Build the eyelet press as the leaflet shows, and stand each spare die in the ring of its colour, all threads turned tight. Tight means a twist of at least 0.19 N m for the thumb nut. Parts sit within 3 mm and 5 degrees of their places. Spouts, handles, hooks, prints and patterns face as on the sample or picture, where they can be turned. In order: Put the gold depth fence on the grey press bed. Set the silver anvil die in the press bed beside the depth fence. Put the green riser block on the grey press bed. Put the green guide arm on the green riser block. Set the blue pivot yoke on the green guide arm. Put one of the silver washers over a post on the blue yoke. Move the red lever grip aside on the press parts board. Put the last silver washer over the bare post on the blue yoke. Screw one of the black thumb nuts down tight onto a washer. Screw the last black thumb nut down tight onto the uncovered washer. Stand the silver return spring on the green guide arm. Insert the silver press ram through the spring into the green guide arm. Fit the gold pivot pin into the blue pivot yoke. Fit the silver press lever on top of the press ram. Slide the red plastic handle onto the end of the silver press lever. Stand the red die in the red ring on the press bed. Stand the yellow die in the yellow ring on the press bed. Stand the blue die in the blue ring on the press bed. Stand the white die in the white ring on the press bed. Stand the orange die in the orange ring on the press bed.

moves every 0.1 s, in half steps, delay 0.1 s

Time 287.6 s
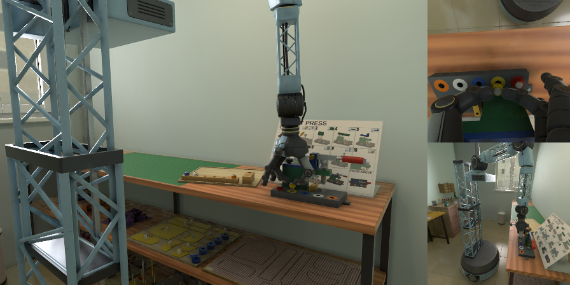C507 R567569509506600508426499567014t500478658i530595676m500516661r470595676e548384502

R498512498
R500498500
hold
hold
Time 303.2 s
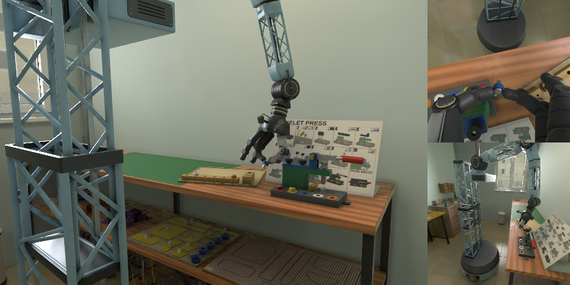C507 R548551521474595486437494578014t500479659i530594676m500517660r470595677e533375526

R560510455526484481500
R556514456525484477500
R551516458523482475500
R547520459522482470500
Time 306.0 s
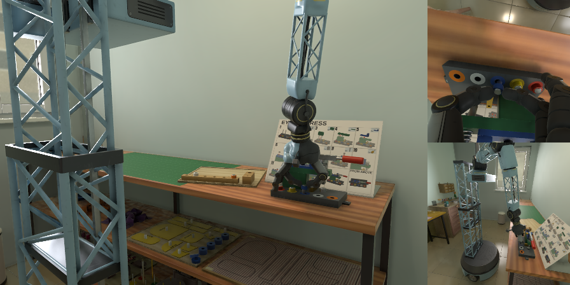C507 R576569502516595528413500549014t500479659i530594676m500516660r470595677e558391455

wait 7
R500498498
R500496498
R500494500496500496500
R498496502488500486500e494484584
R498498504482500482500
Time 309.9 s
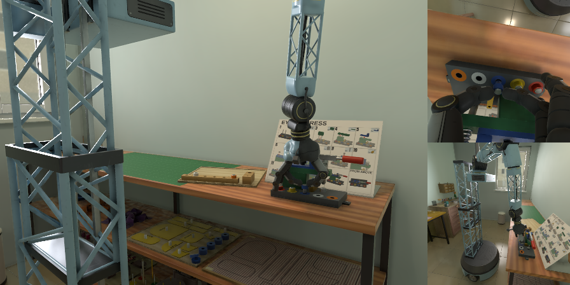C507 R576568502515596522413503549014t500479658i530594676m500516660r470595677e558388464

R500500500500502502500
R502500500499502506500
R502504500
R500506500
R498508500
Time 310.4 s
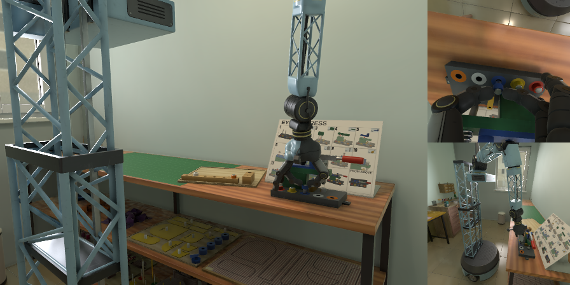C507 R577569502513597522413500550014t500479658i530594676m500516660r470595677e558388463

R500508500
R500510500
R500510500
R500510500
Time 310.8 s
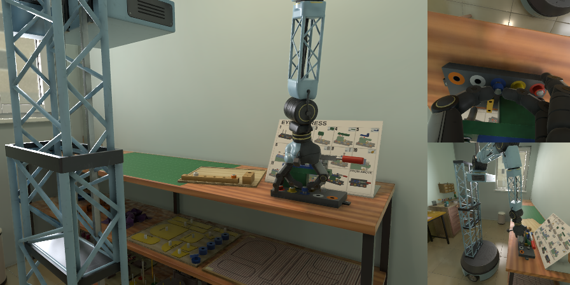C507 R576571502513597522413500550014t500479658i530594676m500516660r470595677e558390463

R500508500
R500506500
hold
hold
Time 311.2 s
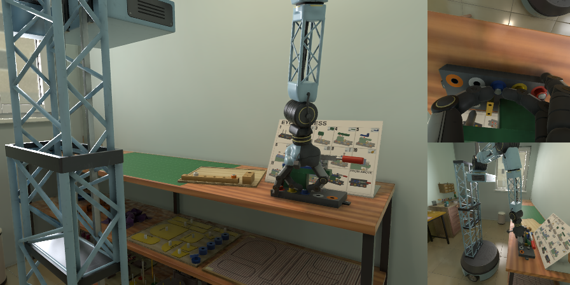C507 R577573502513597522413500550014t500479658i530594676m500516660r470595677e558392464

hold
R500498500t500505497m500493497
Rt500502499m500497499
Rt500499500m500501500
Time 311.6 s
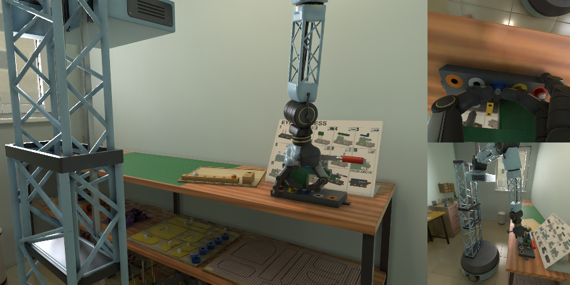C507 R577573502513597522413500550014t500479658i530594676m500517660r470595677e558392464

hold
Rt500498500
Rt500497500i500509496m500504500r500509496
Rt500496500i500516491m500505500r500517491
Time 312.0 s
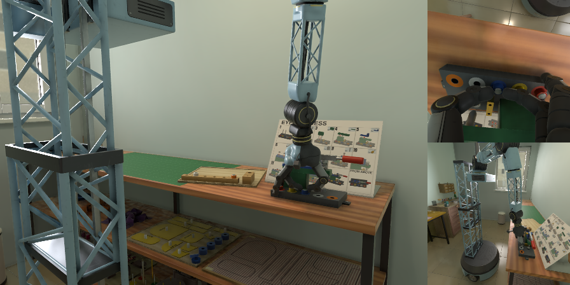C507 R577572502513597522413500550015t500478658i530594676m500517660r470595677e558392464

Ri500522488r500521487
Ri500519487r500518488
R500496500i500514490
R500488500r500509493
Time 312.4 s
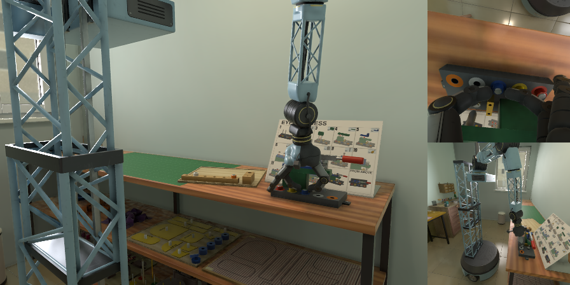C507 R577572502513597522413500550023t500475658i530617664m500522660r470615665e558392464

R496478502i500508493r500506495
R487468509i500504496
R469462521t500498500m500503500
R445466538500500502500t500497500m500504500r500501499
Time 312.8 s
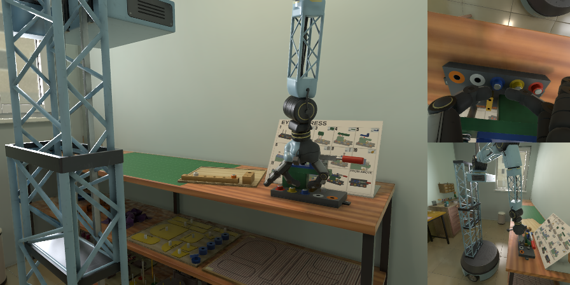C507 R575567503513597522413501550024t500475658i530624658m500522661r470624658e557386466

R423474555498500504500i500501499e486470567
R403486569e484482583
R392494576500498504500e479492596
R388498577499498506500r500502498e476496598
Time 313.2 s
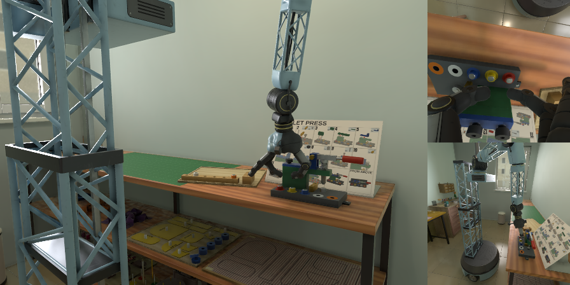C507 R561563513512597521413500550030t500472658i530624657m500526661r470623658e555381477

R390498578
R390496578500500504500
R388498577499500506500e462502598
R390496578e459502594
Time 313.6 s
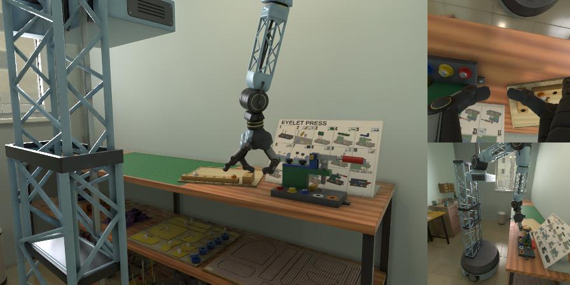C507 R534562531508597521413497549031t500472658i530625657m500526661r470623659e547381503

R390496578500498504500e452502597
R388496575500498504500e446502598
R390494578500500504500e440502596
R388496577499500506500e437506591
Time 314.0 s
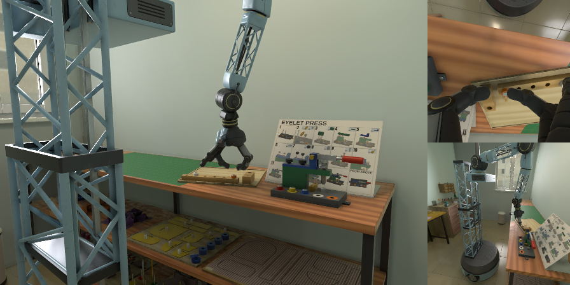C507 R511561548506598520413495549031t500472658i530625657m500526661r470623659e536382524

R390496576e433504589
R392498576500498504500e427506586
R403504569498498504500e431508576
R421512555500500504500e443518560
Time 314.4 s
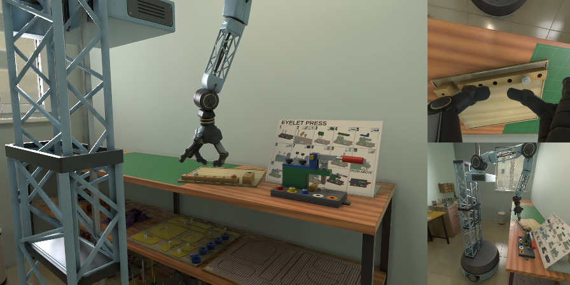C507 R488561563503598520413493549031t500472658i530625657m500526661r470623659e521383542

R443516540e461520542
R469520521500500502500e481522522
R487516509e495520507
Re502508500
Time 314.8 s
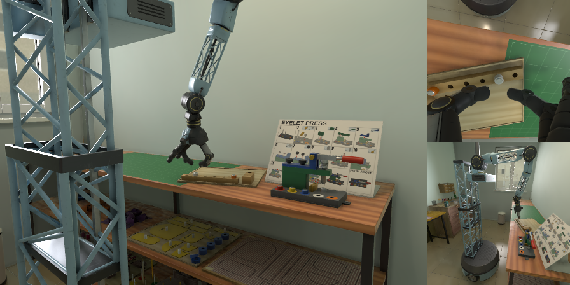C507 R478564570501598519413492549031t500472658i530625657m500526661r470623659e515386548

hold
hold
hold
R500506500
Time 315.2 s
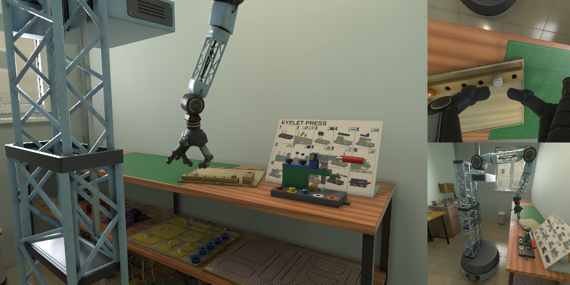C507 R478565571501598519413491549031t500472658i530625657m500526661r470623659e515388548

R500510500
R500518500
R500524498
R500526498502498500500
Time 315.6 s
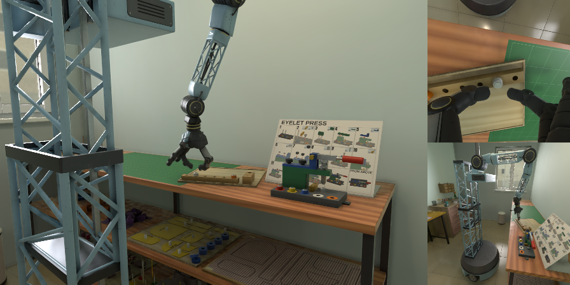C507 R478568571501598519413491549031t500472658i530625657m500526661r470623659e516391549

R500524500
R500518500
R500510500
hold
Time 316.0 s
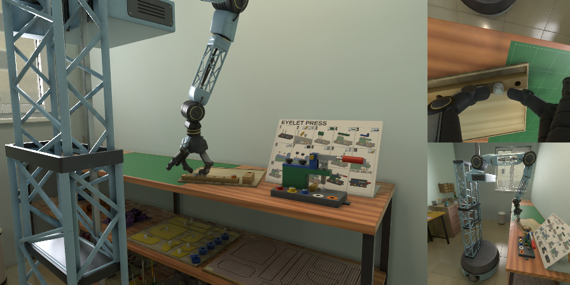C507 R478572571501598520413491548031t500472658i530625657m500526661r470623659e516395549

hold
Rt500502500m500498500r500502498
Rt500506500m500494500
R500500500
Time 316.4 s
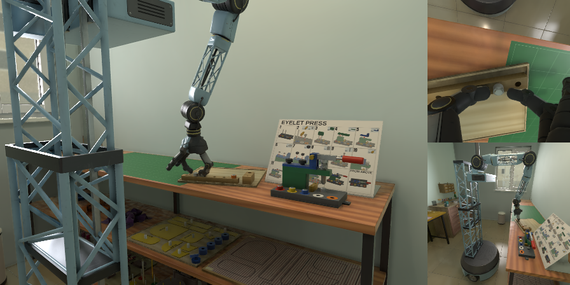C507 R478572571501598520413491548029t500472658i530625657m500525661r470622659e517396549

Rm500494500
Rt500503500m500494500
Rt500503500m500494500
Rt500503499m500494499
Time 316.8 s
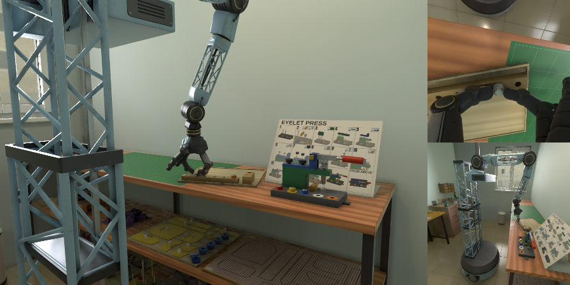C507 R478572571501598520413491548017t500477658i530625657m500518661r470622659e517396549

Rt500499499m500499499
Rt500501498i500498502m500495497r500502498
Ri500494505m500494497r500499501
Rt500503499i500493506r500497502
Ri500492506m500494497r500497503
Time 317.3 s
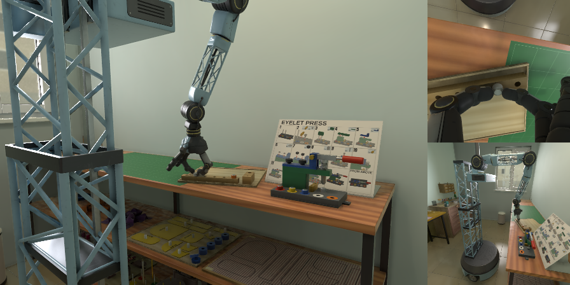C507 R477572571501598520413491548014t500478657i530621660m500516660r470621661e517396549

Ri500492506m500493497r500496503
Rt500504498i500492506m500492496r500493505
Ri500492505r500493505
Rt500505498i500492505m500491496r500492505
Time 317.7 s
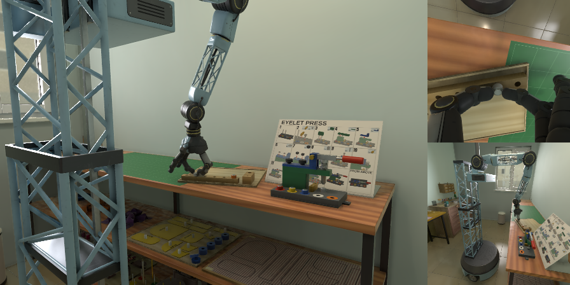C507 R477572571501598520413491548014t500478657i530611668m500516660r470613666e516396549

R502492500i500492505m500490495r500492505
R502480500i500492505m500489495r500492505
R502460498i500492505r500492505
R505444495t500506497i500494503m500490495r500492505e501446490
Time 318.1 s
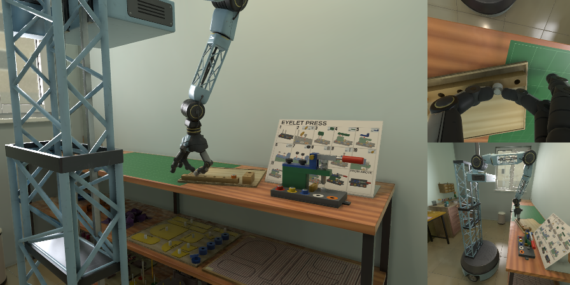C507 R478568571501598520413491548014t500478658i530601674m500515660r470604672e516391548

R520442484e515442476
R542450471e529446463
R568468454i500497501m500491495e549464443
R588486440e565480427
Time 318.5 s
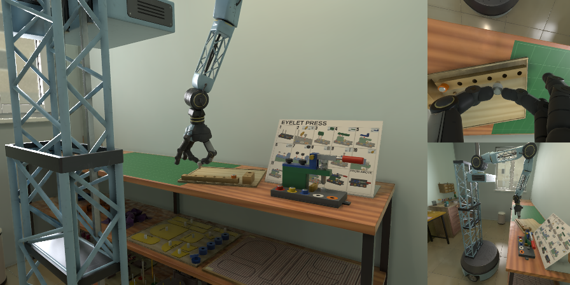C507 R486558565501598520413491548014t500478658i530597675m500515660r470599675e522380541

R599498429e573494414
R605500428e571494408
R605502426e565494407
R607502426500502500500e560496404
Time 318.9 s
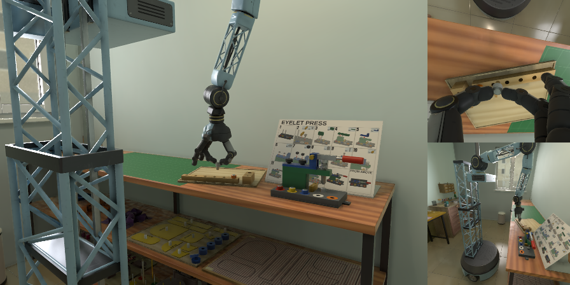C507 R505558552501598520413491548014t500478658i530595676m500515660r470599675e533379527

R607502426e553494406
R605504426e547496407
R605502426e541496408
R605502426e537498406
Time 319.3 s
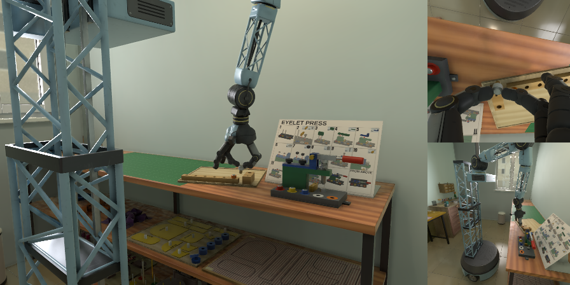C507 R530559535501598520413490548014t500478658i530595676m500515660r470599675e547378502

R607502426e533498405
R605502426e529502409
R603502426e525502410
R605502428e520504414
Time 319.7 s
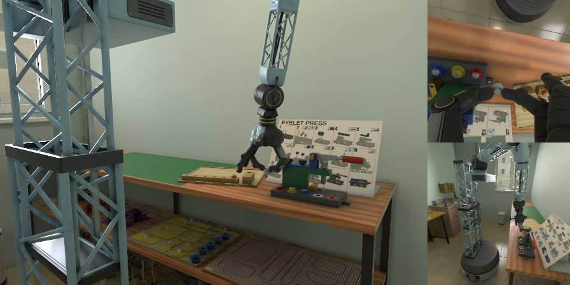C507 R552559519500598520413490548014t500478658i530595676m500515660r470599675e553378482

R605502428500502498500e518512416
R605502428
R599506429
R592512434
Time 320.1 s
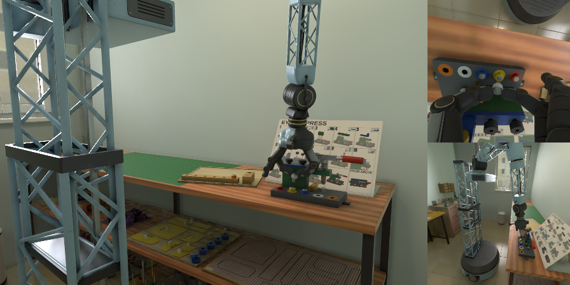C507 R571560506501598520413491549014t500478658i530595676m500515660r470599675e556379468

R572522450
R550528466
R526526483
R511520495
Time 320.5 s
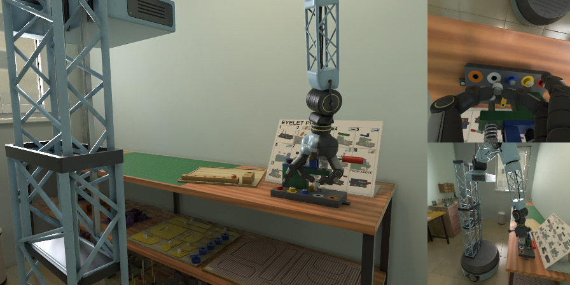C507 R586566496501598520413491549014t500478658i530595676m500515660r470599675e558388455

R500512500
hold
hold
hold
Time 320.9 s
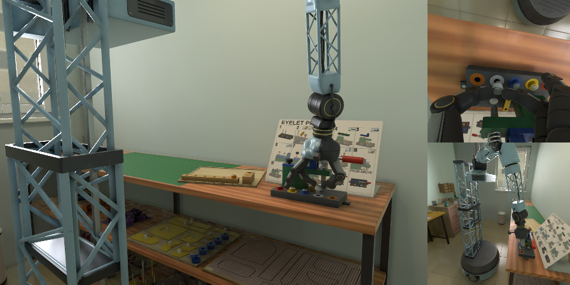C507 R586567496501598520413491549014t500478658i530595676m500515660r470599675e558389455

R498500502497500494500
R498502504492500481500
R496502504490500479500
R496504504
R500506498
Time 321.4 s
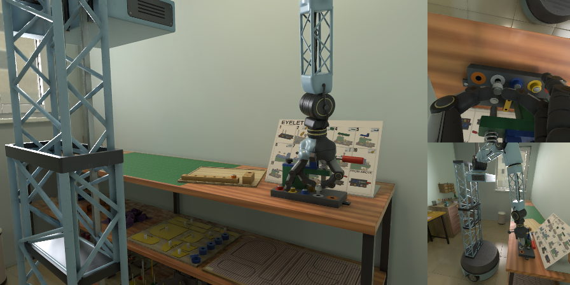C507 R586568496511598516413501549014t500478658i530595676m500515660r470599675e558387465

R502508496
R500508500t500507496m500492496
R498508504
R498510500
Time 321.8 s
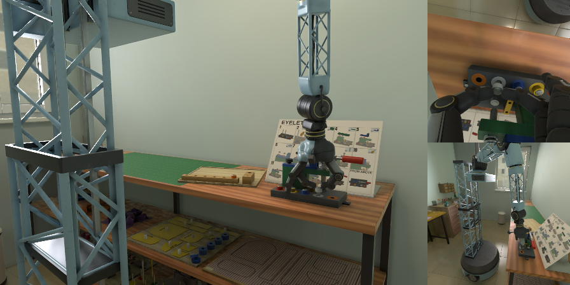C507 R586569496512598516413503549014t500478658i530595676m500515660r470599675e558388466

R500512498
R500510500
R500510502502500502500
R500506500502500504500
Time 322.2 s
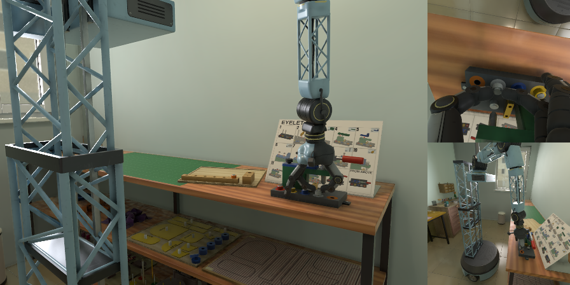C507 R586572496512598516413503549014t500478658i530595676m500515660r470599675e558391466

hold
hold
hold
R500500500
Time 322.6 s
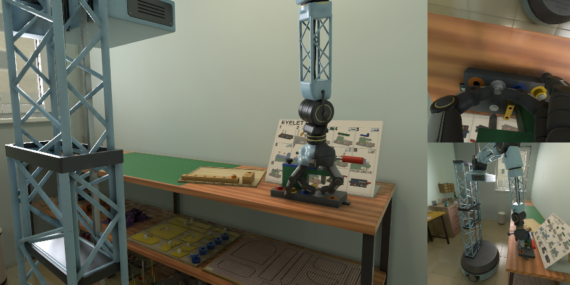C507 R586573496510598516413501549014t500478658i530595676m500515660r470599675e558392465

Rt500503498m500496498
Rt500499500m500499500
Rm500501500
Rt500499500
